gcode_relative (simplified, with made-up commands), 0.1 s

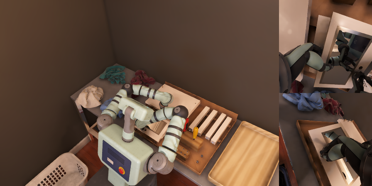R 345 121 64, -14 0 -99, 87 47 -12, 0, tips 11 35 103, 18 41 105, 4 40 103. L 477 90 86, -69 44 -58, -57 16 80, 25, tips 13 -20 105, 18 -58 105, 3 -58 105. Base. Camera -333 -604 1373, 50 52 -69, 65 -75 -9

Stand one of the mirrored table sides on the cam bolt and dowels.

T2 G91 G1 X0.0 Y0.0 Z0.0 A0.0 B0.0 C0.0 S16.7
T2 M100 (thumb) 0.0 -1.5 0.0
T2 M100 (index) 0.0 1.6 0.0
T2 M100 (middle) 0.0 1.6 0.0
